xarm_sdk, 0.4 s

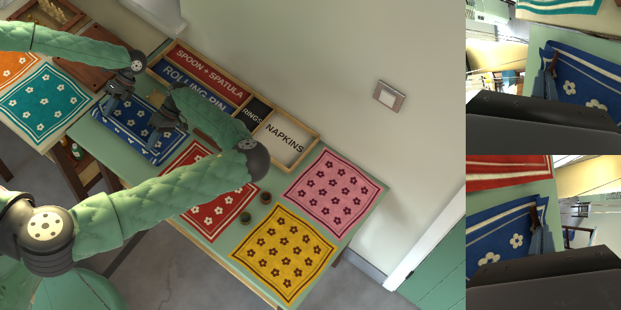R 608 -151 37, -76 20 -61, -59 16 79, 2. L 662 48 37, -77 20 -61, 59 -16 -79, 2. Base. Camera -160 -813 1809, 43 19 -88, 42 -91 0
right.set_servo_cartesian([607.9, -150.9, 37.1, 127.8, 0.0, -105.0])
right.set_gripper_position(16)
left.set_servo_cartesian([662.1, 48.4, 37.2, -127.6, 0.0, 75.2])
left.set_gripper_position(16)
base.move(0.0, 0.0, 0.0)

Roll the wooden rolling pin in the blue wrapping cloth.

right.set_servo_cartesian([614.3, -153.5, 32.1, 127.1, 0.2, -105.2])
right.set_gripper_position(109)
left.set_servo_cartesian([668.5, 46.6, 32.8, -127.4, 0.0, 74.9])
left.set_gripper_position(109)
